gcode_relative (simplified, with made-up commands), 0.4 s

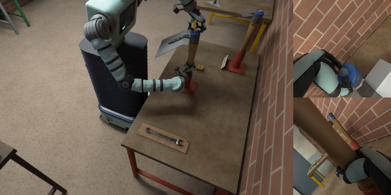R 496 34 845, -47 88 0, 88 47 0, 0, tips 13 39 102, 18 47 103, 4 38 103. L 513 2 1078, 0 0 -100, -100 2 0, 13, tips 14 -22 90, 14 -58 92, 5 -36 60. Base. Camera 674 -906 1657, -28 56 -78, 91 42 -3

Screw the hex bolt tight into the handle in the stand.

T1 G91 G1 X0.0 Y-0.3 Z0.0
T2 G91 G1 X-0.2 Y-0.9 Z0.1 A0.2 B0.0 C43.8 S12.9
T2 M100 (middle) 0.0 0.1 1.3
